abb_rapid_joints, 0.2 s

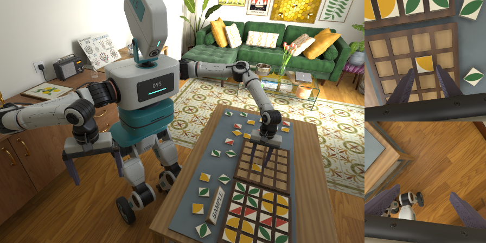R joints 125 81 -104 116 -76 106 -119, 350 -390 241, 0 0 -100, -42 -91 0, 128. L joints 100 32 -122 65 -70 70 -36, 582 282 63, 0 0 -100, -89 -46 0, 55. Torso joints 276. Base. Camera 905 -510 818, -62 55 -57, 65 76 2
T_ROB_R: MoveAbsJ [125.0,81.5,-104.4,116.4,-76.0,105.6,-118.8], vmax, fine, tool0;
T_ROB_R: g_MoveTo 128.0;
T_ROB_L: MoveAbsJ [100.3,32.3,-122.4,65.0,-69.9,70.0,-35.9], vmax, fine, tool0;
T_ROB_L: g_MoveTo 55.4;
Set_torso [275.5];
Set_base [0.0,0.0,0.0];

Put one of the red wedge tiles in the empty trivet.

T_ROB_R: MoveAbsJ [125.0,81.5,-104.4,116.5,-76.1,105.5,-118.8], vmax, fine, tool0;
T_ROB_L: MoveAbsJ [102.5,39.2,-124.0,71.0,-71.4,69.2,-36.6], vmax, fine, tool0;
T_ROB_L: g_MoveTo 55.3;
Set_base [-0.2,-0.1,0.0];
